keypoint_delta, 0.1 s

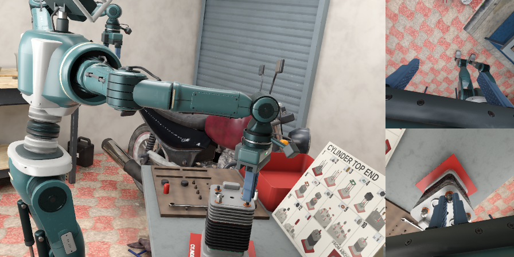R 176 380 890, 0 100 1, -43 1 -90, 12. L -335 221 1822, 0 100 0, 57 0 -82, 110. Base. Camera 592, 3 26 97, 99 -12 0

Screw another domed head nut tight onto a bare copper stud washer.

R500505500495500489505500511 L500500500 B500500500
